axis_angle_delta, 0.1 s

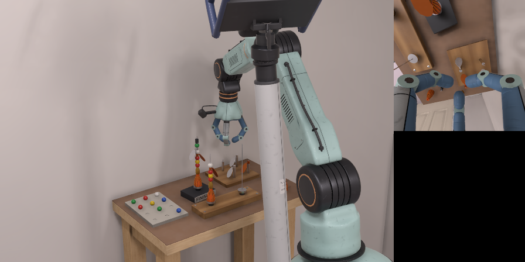R 541 -130 143, 0 0 -100, 69 -72 0, 22, tips 0 -19 132, 16 9 132, -16 9 132. Base. Camera -991 1041 937, 77 -53 -36, -57 -82 -2

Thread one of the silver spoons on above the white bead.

position: 2.6 -3.4 -2.7; rotation: 0.00 0.00 1.00 6.3; gripper: 2.1; thumb: 0.0 0.0 0.0; index: 0.0 0.0 0.0; middle: 0.0 -0.1 0.0
